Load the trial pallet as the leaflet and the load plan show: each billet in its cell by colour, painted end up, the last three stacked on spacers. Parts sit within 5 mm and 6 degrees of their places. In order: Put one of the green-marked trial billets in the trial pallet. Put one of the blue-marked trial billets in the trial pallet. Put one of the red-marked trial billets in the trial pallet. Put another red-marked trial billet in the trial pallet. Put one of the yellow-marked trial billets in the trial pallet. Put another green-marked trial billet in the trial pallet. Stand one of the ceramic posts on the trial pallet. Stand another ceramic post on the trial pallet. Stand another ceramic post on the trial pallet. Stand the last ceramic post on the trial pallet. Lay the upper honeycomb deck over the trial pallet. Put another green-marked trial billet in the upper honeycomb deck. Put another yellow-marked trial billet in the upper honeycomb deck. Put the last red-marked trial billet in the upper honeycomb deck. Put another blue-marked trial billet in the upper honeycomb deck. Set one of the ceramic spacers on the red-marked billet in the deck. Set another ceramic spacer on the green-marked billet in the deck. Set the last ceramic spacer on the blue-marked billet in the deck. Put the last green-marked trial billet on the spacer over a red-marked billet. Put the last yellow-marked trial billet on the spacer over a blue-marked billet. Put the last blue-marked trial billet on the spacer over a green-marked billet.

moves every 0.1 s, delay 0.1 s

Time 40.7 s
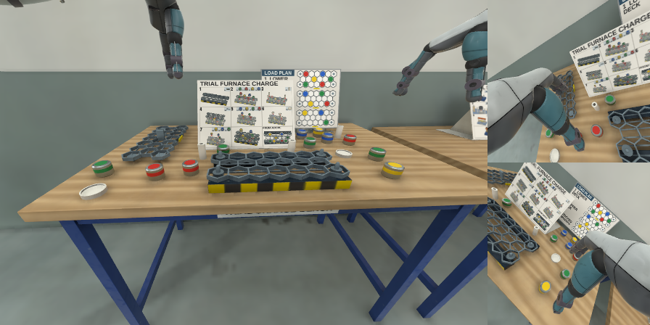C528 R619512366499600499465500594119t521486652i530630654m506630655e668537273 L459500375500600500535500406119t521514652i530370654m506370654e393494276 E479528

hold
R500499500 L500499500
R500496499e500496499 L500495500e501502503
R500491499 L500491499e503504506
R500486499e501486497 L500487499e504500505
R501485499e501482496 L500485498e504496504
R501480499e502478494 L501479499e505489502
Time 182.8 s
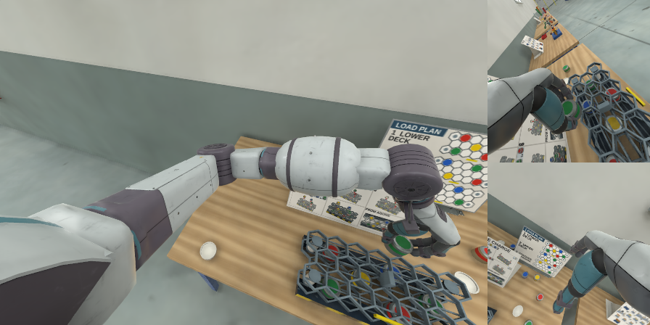C546 R694516295499600500534500594119t521486652i530630654m506630655e656503170 L609619286500600501405500532042t521473653i534411654m509411654e487597339 E520546

L512522484500501499500
L505518493
L501511499
hold
L499500500500500500500
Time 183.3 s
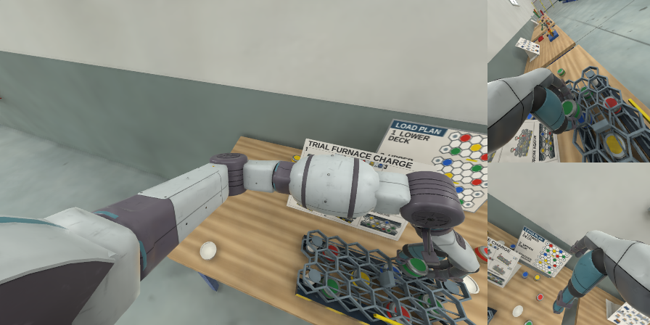C547 R694515295499600500534500594119t521486652i530630654m506630655e656504169 L614628280500600501406500534042t521473653i534411654m509411654e489602335 E520546

hold
hold
L499501500
L498505499
L499508499
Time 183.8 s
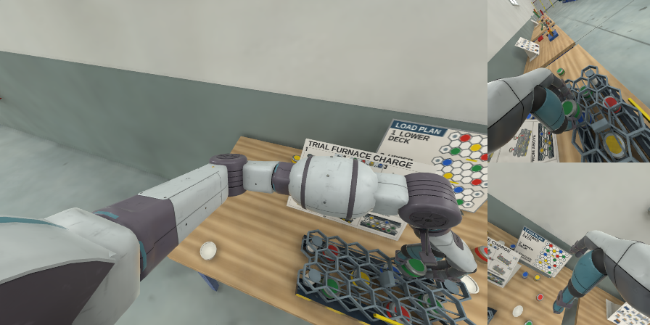C546 R694516295499600500534500594119t521486652i530630654m506630655e656504170 L614629280500600501406500534042t521473653i534411654m509411654e489602335 E520546

L500508499
L500506500
L499505500t501481495i499509498m500510497
L499503500t500493499i500503499m500503499
Lt500501500i500499500m500499500
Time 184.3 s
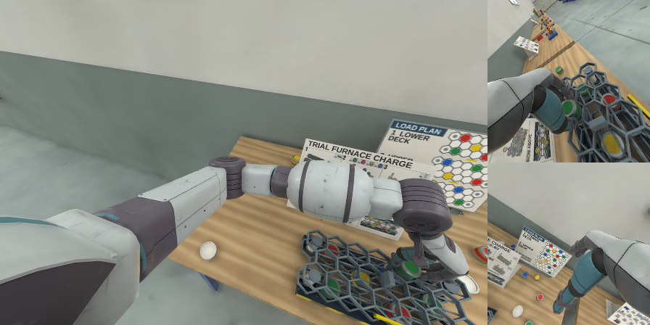C546 R694516295499600500534500594119t521486652i530630654m506630655e656504170 L614633280500600501406500534042t521473653i534411654m509411654e488604334 E520546

hold
Lt500501500i500499500
Lm500499500
Lt500503500i500497500m500497500
Lt500507500i500494500m500494500
Lt500506500
Lt500503500i500498500m500498500
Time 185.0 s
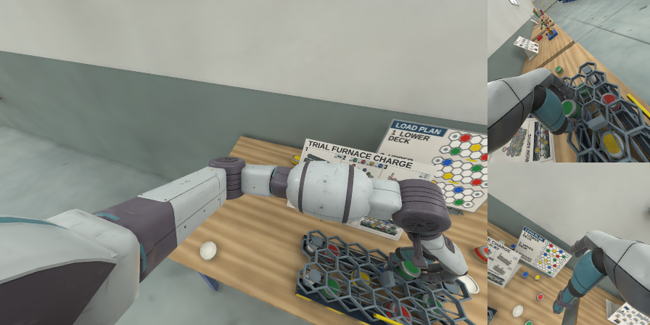C546 R694516295499600500534500594119t521486652i530630654m506630655e656504170 L614633279500600501406500534054t521479653i534405654m509404655e488604334 E520546

L500496500
L500490500
L500477502
L499463507
L497454517500499500500t500503500i500497500m500497500
